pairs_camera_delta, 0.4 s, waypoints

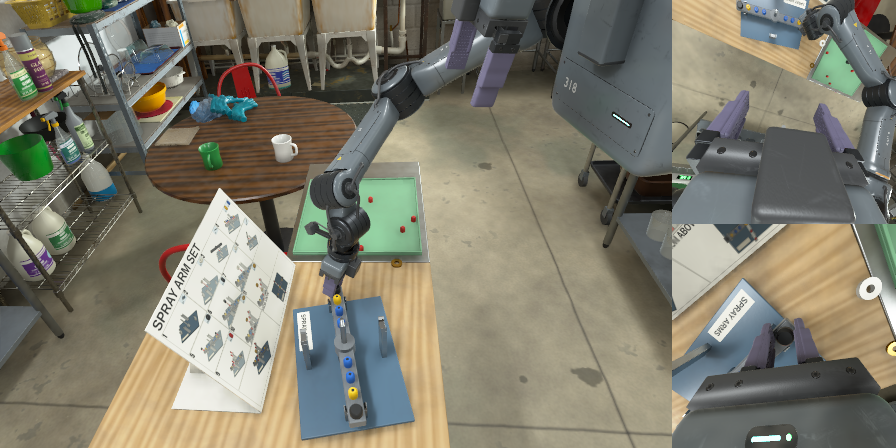R -7 146 1035, -16 69 71, 46 -58 67, 30. L 182 -199 593, -9 70 71, -14 -71 69, 94. Base. Camera 1687, -8 -77 -63

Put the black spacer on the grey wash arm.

R: position x=+4 y=-56 z=+0 rotation rx=+0.2 ry=-1.1 rz=-0.3 grip=+9 | L: position x=+0 y=+0 z=+0 | base forward=+0 left=+0 turn_left=+0.0
